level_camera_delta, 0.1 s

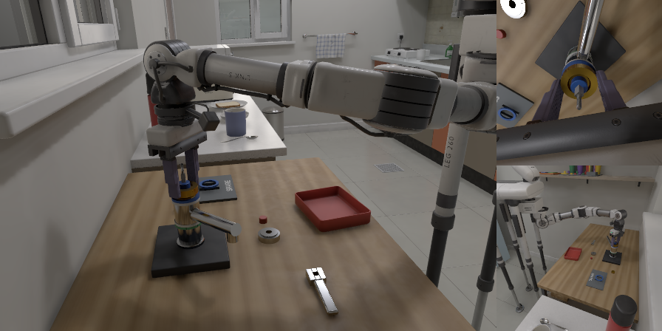R -132 273 637, 0 100 0, -46 0 -89, 48. Base. Camera 413, -2 35 94, 100 5 0

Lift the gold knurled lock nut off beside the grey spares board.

R500499500500442500488 B500500500
